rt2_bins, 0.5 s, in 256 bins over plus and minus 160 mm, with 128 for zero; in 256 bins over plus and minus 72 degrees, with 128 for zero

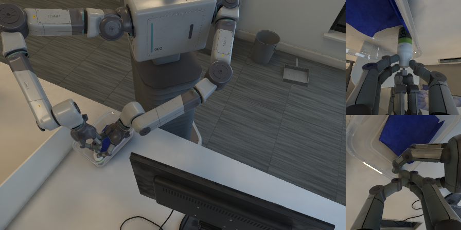R 394 -438 132, 9 19 -98, 16 96 21, 0, tips 0 2 140, 12 3 146, -12 3 146. L 393 -432 101, 13 -75 -64, 99 17 0, 17, tips 0 20 146, 12 -16 147, -12 -14 147. Camera 1004 -354 1080, -56 23 -79, 33 94 4

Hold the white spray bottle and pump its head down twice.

0 128 128 139 128 128 128 255 128 128 128 128 128 128 128 128 128 128 128 128 128 128 128 250 128 130 128 128 125 129 128 126 128
